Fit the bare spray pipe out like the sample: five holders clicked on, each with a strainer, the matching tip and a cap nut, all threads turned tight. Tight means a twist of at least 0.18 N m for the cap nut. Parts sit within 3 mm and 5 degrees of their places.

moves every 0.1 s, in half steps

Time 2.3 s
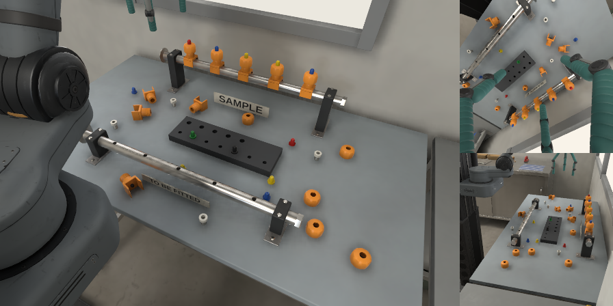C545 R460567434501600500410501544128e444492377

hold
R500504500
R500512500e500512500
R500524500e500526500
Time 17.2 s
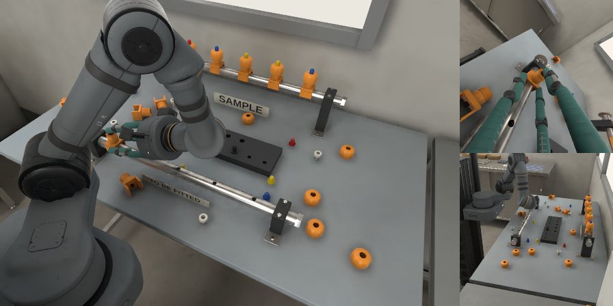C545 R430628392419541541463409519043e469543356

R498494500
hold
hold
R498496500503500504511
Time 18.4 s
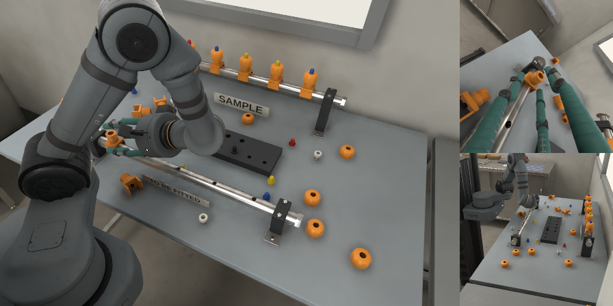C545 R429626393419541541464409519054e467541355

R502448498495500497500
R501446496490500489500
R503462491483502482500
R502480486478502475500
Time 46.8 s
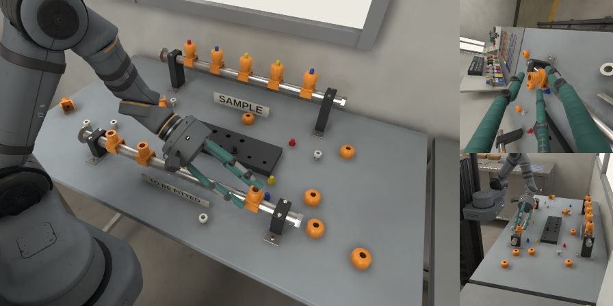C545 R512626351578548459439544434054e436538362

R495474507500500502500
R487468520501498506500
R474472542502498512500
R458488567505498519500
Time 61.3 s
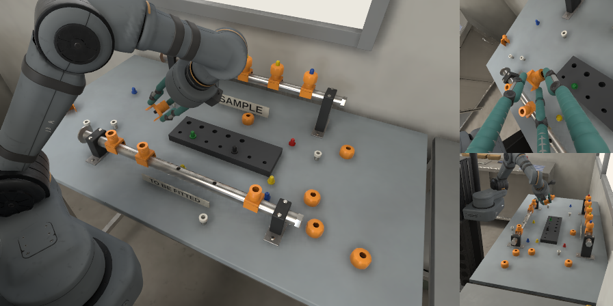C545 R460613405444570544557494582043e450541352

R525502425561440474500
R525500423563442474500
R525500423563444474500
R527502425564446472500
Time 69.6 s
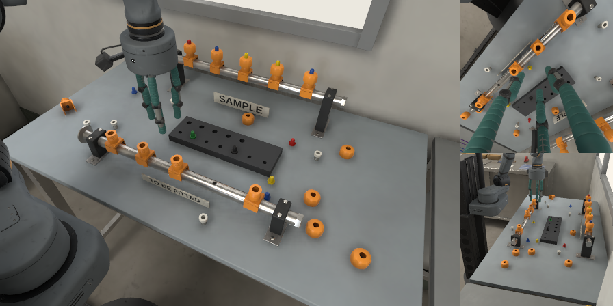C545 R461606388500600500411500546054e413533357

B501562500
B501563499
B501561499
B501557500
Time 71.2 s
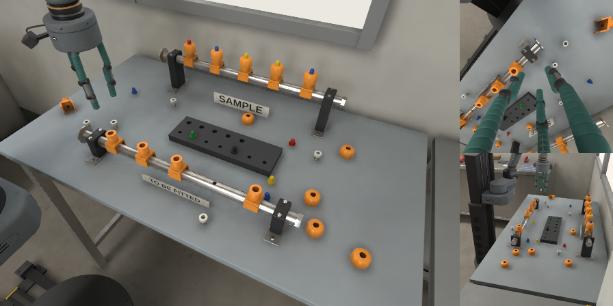C545 R420607410500600500411500546054e368533380

R486522512498504498500
R469540525493508495500
R452556542489512494500
R439554552489516492500
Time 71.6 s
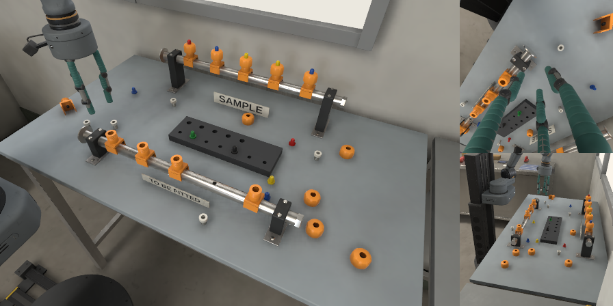C545 R411616417503600494415506553054e365534383

R434544557488518490500
R428526560488520488500
R425512564486520486500
R425502566488520486500
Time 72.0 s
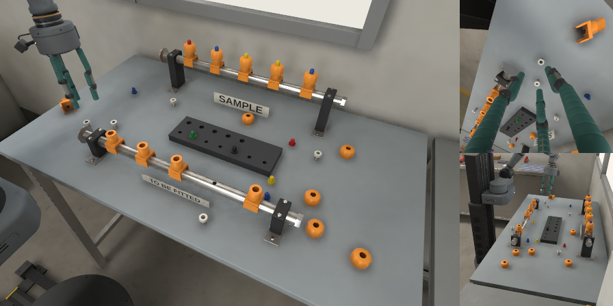C545 R396621431512598482425521563054e358538393

R425500566488520486500e467532564
R425500564488520486500e468536570
R425502564490520485500e469540574
R427500564490520485500
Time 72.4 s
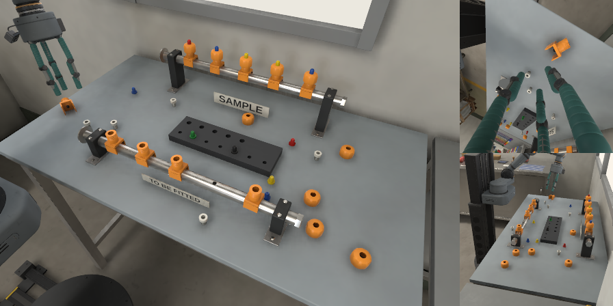C545 R379621445520594471439535571054e351546408

R431502561490518487500
R443508553492514489500
R456516541495512491500
R471526525497508494500
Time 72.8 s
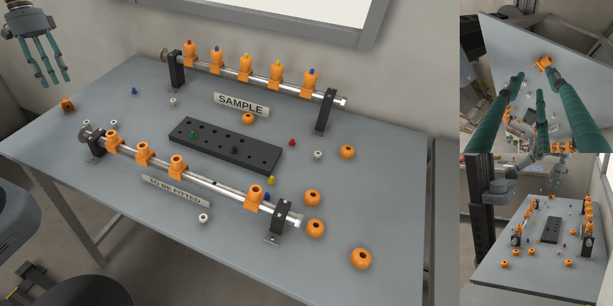C545 R367624456524590463451545575054e346555424

R486534512498504498500
R495526505500502500500
R498516502
R500506502
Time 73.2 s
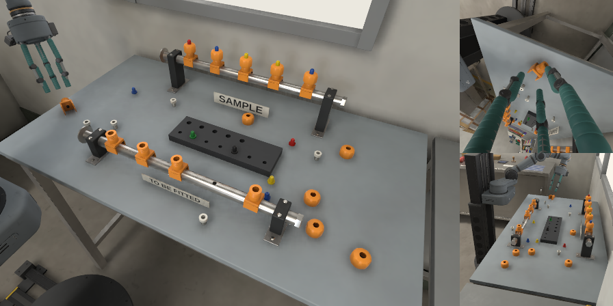C545 R366629457525589462452545575054e345559427

hold
hold
hold
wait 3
R502506500
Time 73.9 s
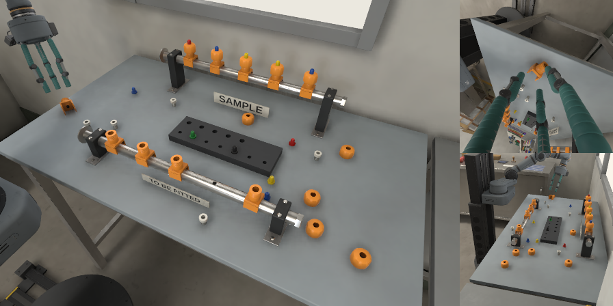C545 R366629457524589462452545575054e345559427

R502512500
R504524499
R504536499
R506538497
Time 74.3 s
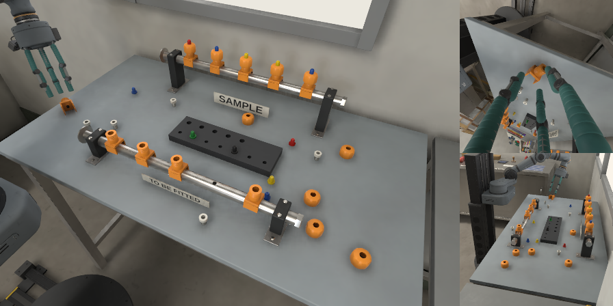C545 R367634457524589462452545575054e345562427

R505532495e495520497
R507526493500502500500
R505520491500500500476
R505514495
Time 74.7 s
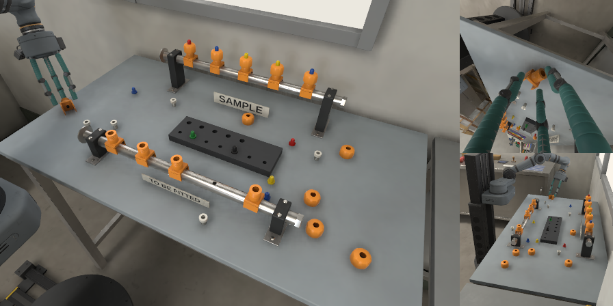C545 R368640456524589461452545575052e345565426

R502506498
hold
hold
R500492500
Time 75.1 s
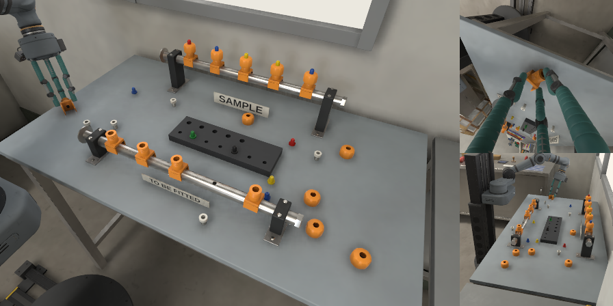C545 R368641455524589462452545575044e345565426

R500476500
R502450498
R503428495498498500500
R518418487494486503500
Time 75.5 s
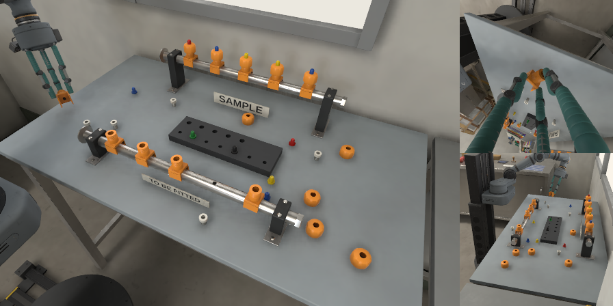C545 R368630455524589462451545575043e345559425

R535418474491474505500
R552424460485462508500
R565434449481450509500
R576452444477442512500
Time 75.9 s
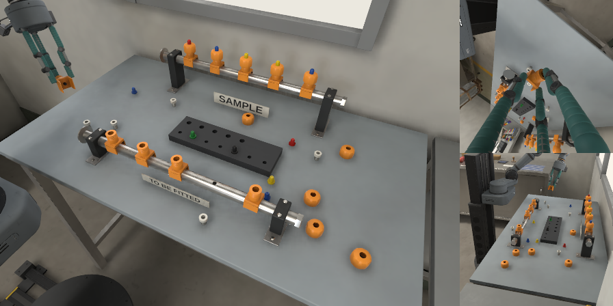C545 R379614447530587462430547553043e350546417

R582466439474438512500e517462451
R585482436470436513500e515468453
R587494436468434513500e515472455
R589500436466436513500e515476455
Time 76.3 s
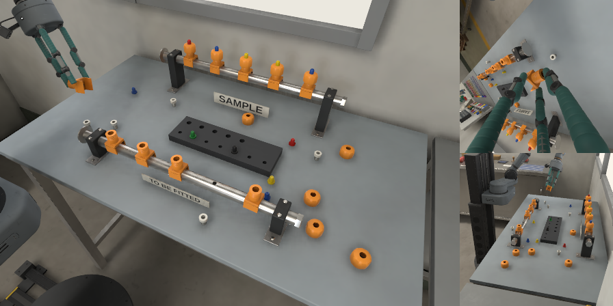C545 R397609433540583461411545503043e353538406

R587500434466436515500
R587498434464438516500
R589498434462438514500
R589500436460440514500
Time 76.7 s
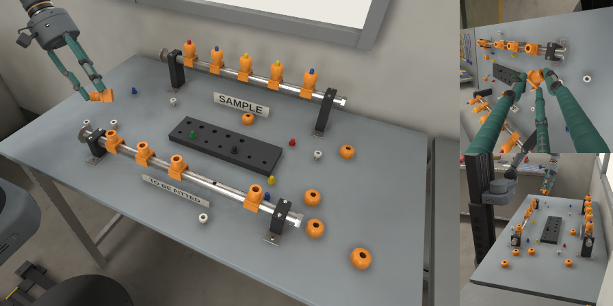C545 R417609418549577460417528451043e357533396

R589500434458440515500
R589498436456442515500
R587498434454442515500
R587500434454444515500
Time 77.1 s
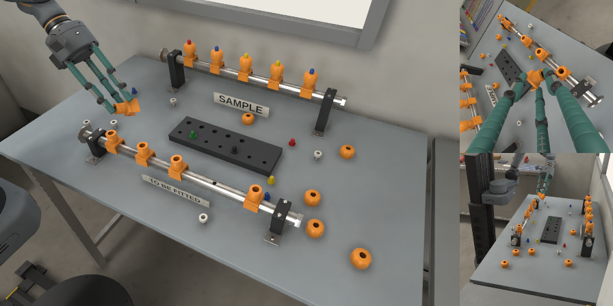C545 R436608404558571460446496416043e362530390

R587500436452446516500
R587498436450448516500
R587500436450448514500
R589500434448448514500
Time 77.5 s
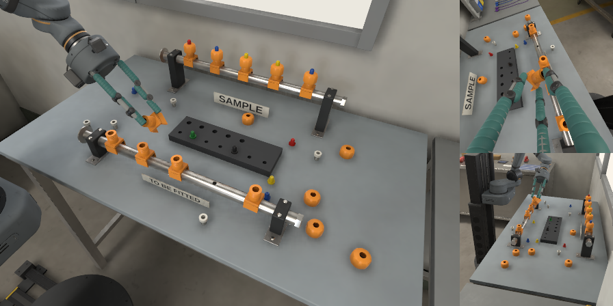C545 R455608389566563460485458410043e369529386

R587498434446450514500e535506491
R587498436446454514500
R587498434444454515500
R587502436442458515500
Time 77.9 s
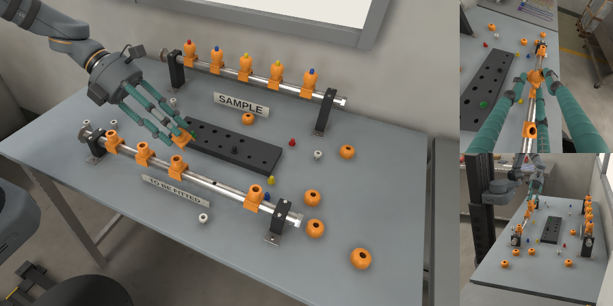C545 R474608375573555460521426437043e378530384

R582508439446462514500
R565524449455468511500
R549542462465474507500
R531550479476484504500
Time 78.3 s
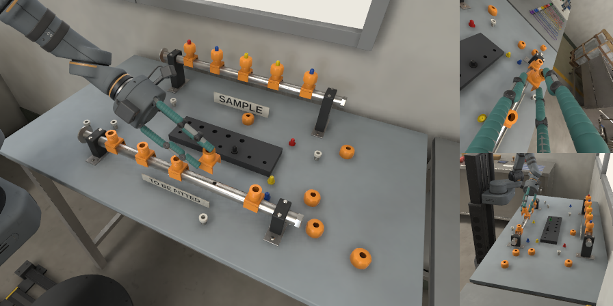C545 R489612363578548460540412473043e392534383

R515548492488492502500
R506532497
R502516498
R500508498
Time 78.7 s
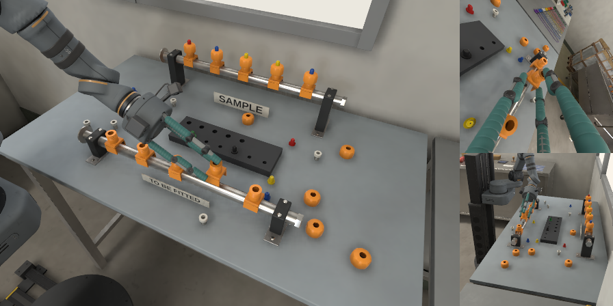C545 R491620362579546461541411479043e398538383

hold
hold
hold
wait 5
R496504499
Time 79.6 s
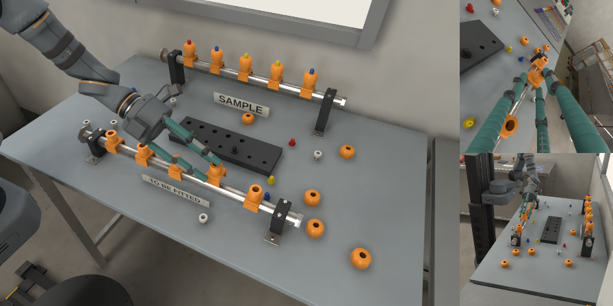C545 R491620362579546461541411479043e398538383

R494512499498500498500
R496520499
R498526498e508518501
R498524498500500502500
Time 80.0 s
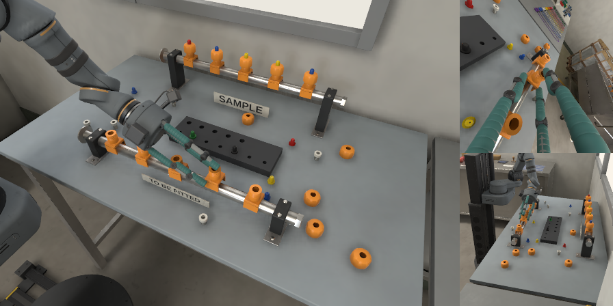C545 R490624362580545460540411480043e400541384

R498524500501500504500
R500526500
R500530500503500506500
R500536498503500508500
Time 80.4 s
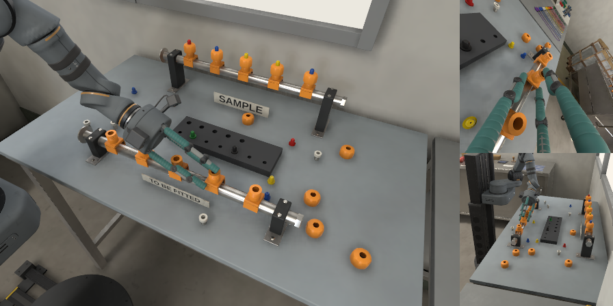C545 R490626362580545460540411479043e401543384

R500536500502500510500
R502532498
R502530498
hold
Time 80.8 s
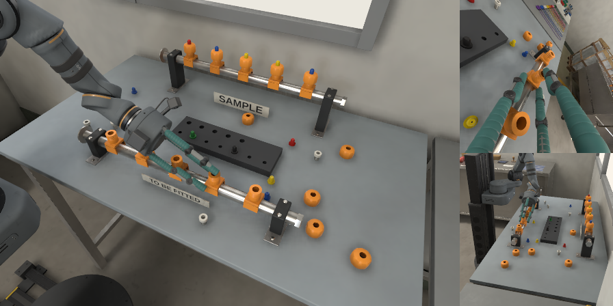C545 R490628362580545460540411479043e402544385

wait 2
R502522498
R502512498501500506500
R502504498501500504500
R502498498
R502496498500500502500
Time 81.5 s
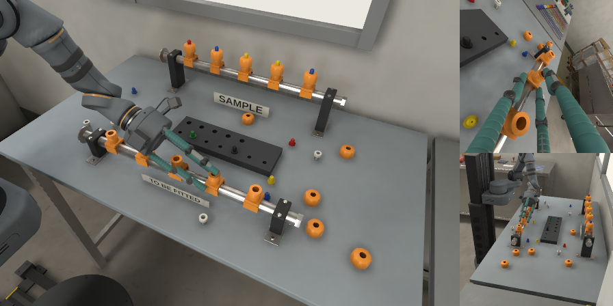C545 R490628362580546460541411479043e402543384

R502494498
hold
hold
R500494498500500498511
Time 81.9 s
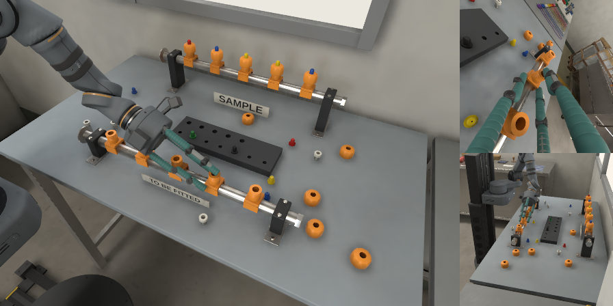C545 R490628362579546460541411479043e402543384

hold
R500498498
hold
R500496502
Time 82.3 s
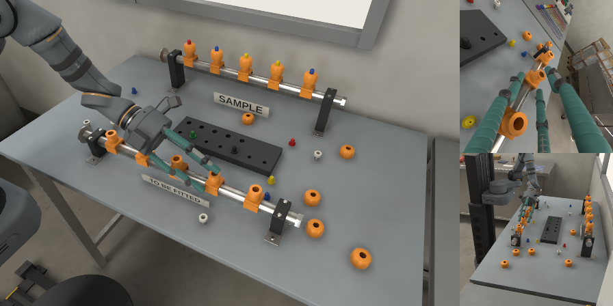C545 R490627361580546460541411479054e402543384

R500484502
R500464500502500500500
R500440498506504501500
R499430492520512501500
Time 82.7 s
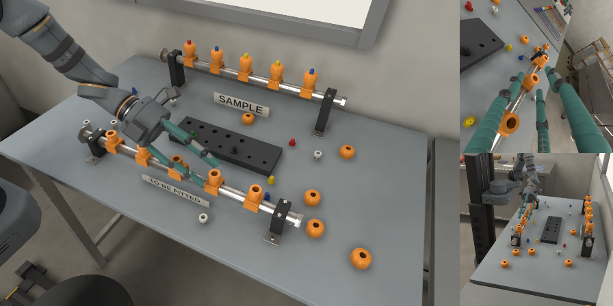C545 R490619361579546460541411477054e396538383

R498440486543524502500
R500458484557532503477
R502480486561538503500e497468478
R504496485561542503500e514472474
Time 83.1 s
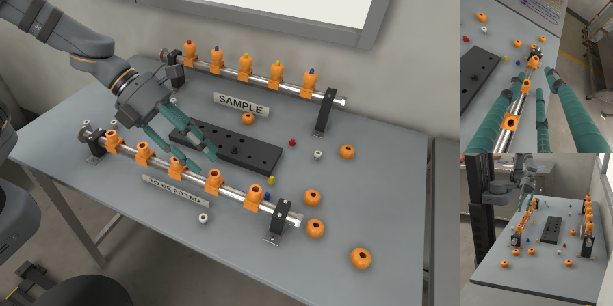C545 R489609358570562464531429437047e390529378

R503504481562546507500e523482466
R501506480558550507500e528490459
R497506480558556509500e534494458
R495508479559564513500
